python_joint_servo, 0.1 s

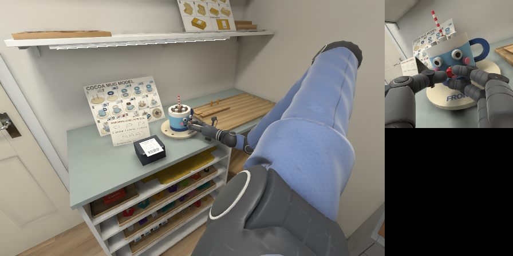R joints 30 110 -95 118 65 -9 -162, 526 -789 72, 99 -12 -2, -12 -89 -43, 3, tips 0 -14 159, 15 15 160, -15 8 159. Torso joints 623. Base. Head -60 32. Camera 97 -87 561, 43 -73 -53, -86 -51 0
arm.servo_j([0.516, 1.928, -1.652, 2.061, 1.131, -0.155, -2.832])
arm.gripper.move(0.003)
arm.move_thumb(0.000, -0.014, 0.159)
arm.move_index(0.015, 0.015, 0.160)
arm.move_middle(-0.015, 0.008, 0.159)
torso.move(0.623)
base.move(0.000, 0.000, 0.000)
head.move(-1.040, 0.553)

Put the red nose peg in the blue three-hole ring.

arm.servo_j([0.516, 1.929, -1.648, 2.058, 1.126, -0.156, -2.829])
arm.gripper.move(0.000)
arm.move_thumb(0.000, -0.013, 0.158)
arm.move_index(0.015, 0.011, 0.158)
